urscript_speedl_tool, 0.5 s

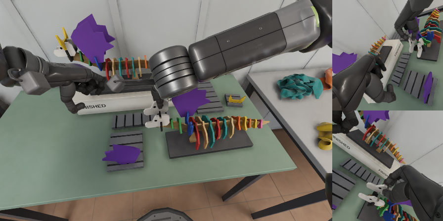R -19 341 327, -1 100 6, -15 -6 99, 0, tips 15 39 124, 24 53 125, 7 54 125, -10 43 56, -22 42 51. L -201 298 292, 3 100 5, -53 6 -85, 24, tips 17 -20 106, 16 -74 107, 6 -44 74, -10 -40 66, -22 -39 60. Base. Head -8 47. Camera 1400, 0 75 66, 100 0 0

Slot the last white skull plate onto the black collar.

speedl(in_tool([0.001, 0.000, 0.021, -0.05, 0.03, 0.10]), a=5) # right
rq_move(255) # right
set_thumb([0.000, 0.000, 0.000]) # right
set_index([0.000, 0.000, 0.000]) # right
set_middle([0.000, 0.000, 0.000]) # right
set_ring([0.000, 0.000, 0.000]) # right
set_little([0.000, 0.000, 0.000]) # right
speedl(in_tool([0.000, 0.000, 0.000, 0.00, 0.00, 0.00]), a=5) # left
rq_move(189) # left
set_thumb([0.000, 0.000, 0.000]) # left
set_index([0.000, 0.000, 0.000]) # left
set_middle([0.000, 0.000, 0.000]) # left
set_ring([0.000, 0.000, 0.000]) # left
set_little([0.000, 0.000, 0.000]) # left
set_base([0.000, 0.000, 0.000])
set_head([0.00, 0.00])
